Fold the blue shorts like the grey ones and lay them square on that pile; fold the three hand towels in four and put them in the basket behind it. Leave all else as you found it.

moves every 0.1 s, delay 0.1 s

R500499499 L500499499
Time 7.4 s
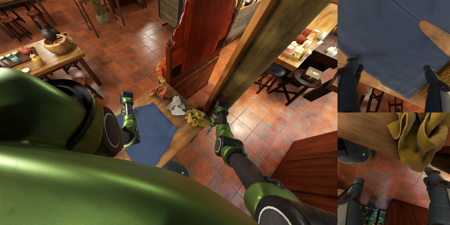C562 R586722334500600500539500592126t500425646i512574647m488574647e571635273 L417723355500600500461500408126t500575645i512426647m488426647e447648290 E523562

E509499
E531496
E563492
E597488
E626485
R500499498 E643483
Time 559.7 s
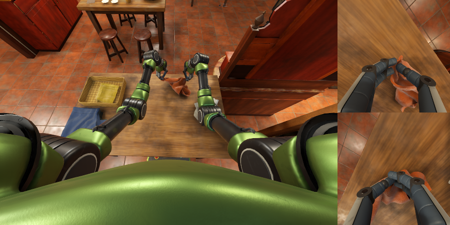C566 R537675403499600501561501421000t500495644i512497643m488506646e553631302 L486675405499600499575502566000t500513644i512499646m488496646e458624309 E500566

R500472499e500471502 L499472498e500470502
R500472499e500471502 L499472498e500470502
R500472499e500471502 L500471498e500470502
R500472499e500471502 L500472499e500470503
R500473499e500471502 L500473499e500470503
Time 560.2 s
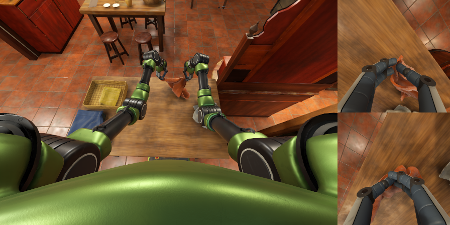C566 R537675403499600501561501421000t500495644i512497643m488506646e553630302 L486675405499600499575502566000t500513644i512499646m488496646e458623308 E500566

R500472499e500471502 L500472499e500470503
R499472499e500471502 L500472499e500470503
R499471498e500471502 L500471499e500470503
R499472498e500471502 L499472499e500470503
R500472498e500471502 L499472499e500470503
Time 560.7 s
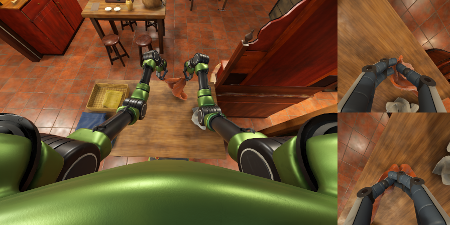C566 R537675402499600501561501421000t500495644i512497643m488506646e553630302 L486675405499600499575502566000t500513644i512499646m488496646e458623308 E500566

R500472499e500471502 L499472498e500470503
R500472499e500471503 L500471498e500470503
R500472499e500471503 L500472498e500470503
R500473499e500471502 L500473499e500470503
R500472499e500471502 L500473499e500470503
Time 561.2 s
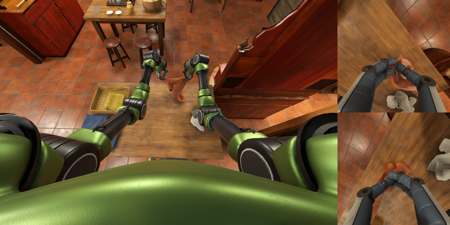C566 R537675402499600501561501421000t500495644i512497643m488506646e553630302 L486675405499600499575502566000t500513644i512499646m488496646e458623308 E500566

R500473499e500471502 L500472499e500470503
R500472499e500471502 L500472498e500470503
R500471499e500471502 L499471498e500470503
R499472498e500471502 L499473498e500470503
R499475498e500471502 L499475499e500470503
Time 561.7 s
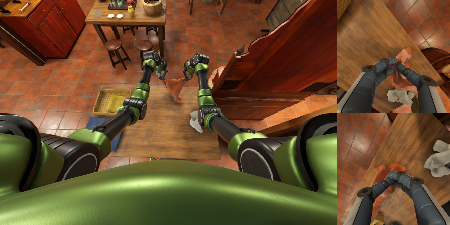C566 R537675402499600501561501421000t500495644i512497643m488506646e553630302 L486676405499600499575502566000t500513644i512499646m488496646e458623308 E500566

R499481498e500474502 L500480499e500472503
R500486499e500480502 L500486499e500479503
L500492498
hold
hold
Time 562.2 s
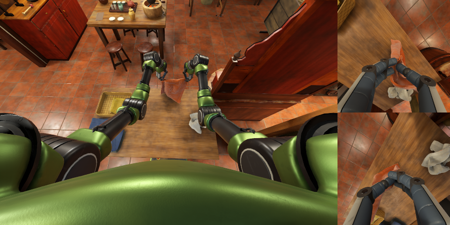C566 R537677402499600501561501421000t500495644i512497643m488506646e553632302 L486677405499600499575502566000t500513644i512499646m488496646e458624308 E500566

hold
hold
hold
hold
hold
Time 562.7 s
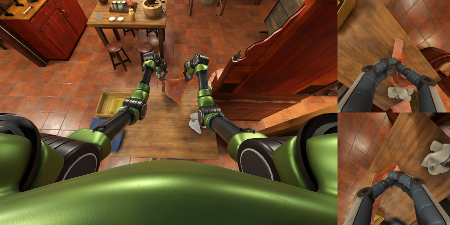C566 R537677402499600501561501421000t500495644i512497643m488506646e553631302 L486677405499600499575502566000t500513644i512499646m488496646e458625308 E500566

hold
hold
hold
hold
hold
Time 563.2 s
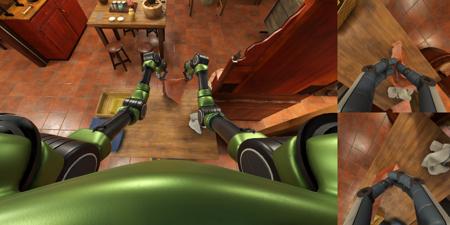C566 R537677402499600501561501421000t500495644i512497643m488506646e553631302 L486677405499600499575502566000t500513644i512499646m488496646e458625308 E500566

hold
hold
hold
hold
hold
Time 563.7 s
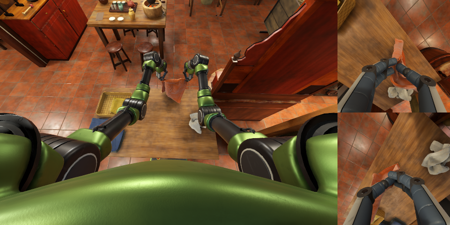C566 R537677402499600501561501421000t500495644i512497643m488506646e553631302 L486677405499600499575502566000t500513644i512499646m488496646e458625308 E500566

hold
hold
hold
hold
hold
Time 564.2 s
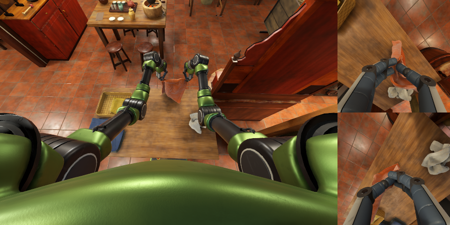C566 R537677402499600501561501421000t500495644i512497643m488506646e553631302 L486677405499600499575502566000t500513644i512499646m488496646e458625308 E500566

hold
hold
hold
hold
hold
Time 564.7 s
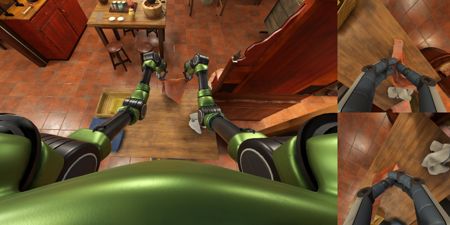C566 R537677402499600501561501421000t500495644i512497643m488506646e553631302 L486677405499600499575502566000t500513644i512499646m488496646e458625308 E500566

hold
hold
hold
hold
hold
